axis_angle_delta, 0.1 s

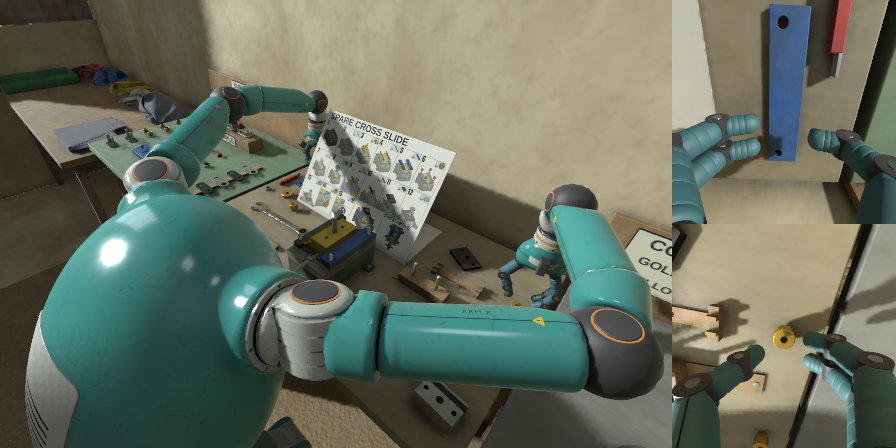R 536 -398 898, 0 0 -100, 25 -97 0, 35, tips 0 -27 146, 12 25 146, -12 25 146. L 654 359 871, 0 0 -100, 1 100 0, 39, tips 0 29 130, 12 -28 131, -12 -28 131. Base. Camera -96 -437 1453, 58 54 -61, 69 -72 2

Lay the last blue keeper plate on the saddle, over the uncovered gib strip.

right position: 0.0 0.0 0.0; thumb: 0.0 0.0 0.0; index: 0.0 0.0 0.0; middle: 0.0 0.0 0.0
left position: 0.0 0.1 -0.4; rotation: 0.01 -0.01 1.00 0.3; gripper: 3.9; thumb: 0.0 -0.1 0.0; index: 0.0 0.0 0.0; middle: 0.0 0.0 0.0
base: 0.0 0.0 0.0
